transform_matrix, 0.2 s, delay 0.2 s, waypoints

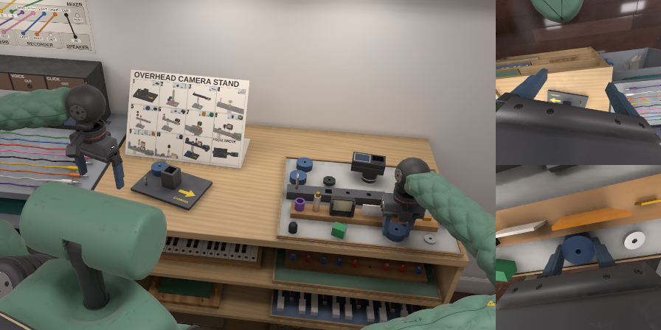R 788 -400 24, 0 1 -100, 38 -93 -1, 52. L 394 299 237, 0 0 -100, 0 100 0, 110. Base. Camera -276 -446 966, 72 36 -59, 45 -89 2
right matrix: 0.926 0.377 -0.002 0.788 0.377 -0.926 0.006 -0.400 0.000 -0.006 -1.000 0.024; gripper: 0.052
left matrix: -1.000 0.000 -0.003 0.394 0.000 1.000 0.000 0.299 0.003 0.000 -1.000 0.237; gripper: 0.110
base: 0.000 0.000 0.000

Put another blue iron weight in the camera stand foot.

right matrix: 0.926 0.377 -0.001 0.786 0.377 -0.926 -0.001 -0.391 -0.001 0.000 -1.000 0.081; gripper: 0.042
left matrix: -1.000 0.000 -0.001 0.393 0.000 1.000 0.000 0.299 0.001 0.000 -1.000 0.237
